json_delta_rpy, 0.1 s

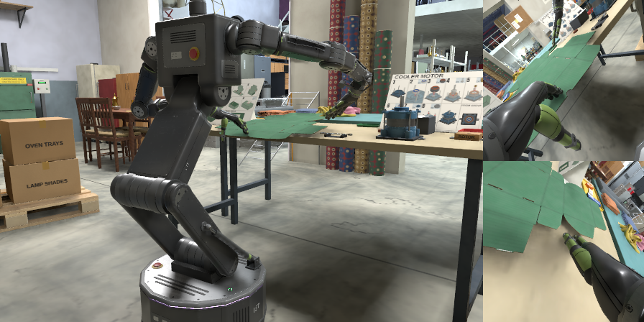R 585 -380 825, -2 -5 -100, 47 88 -6, 29, tips 56 104 74, 27 143 97, 5 154 102, -18 145 98, -40 123 85. L 286 22 774, 22 -15 -96, -78 57 -27, 96, tips 15 12 123, 21 -106 124, 4 -106 126, -12 -107 122, -28 -104 102. Base. Camera -1125 -916 968, 83 53 -18, 54 -84 -1

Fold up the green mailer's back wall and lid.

{}
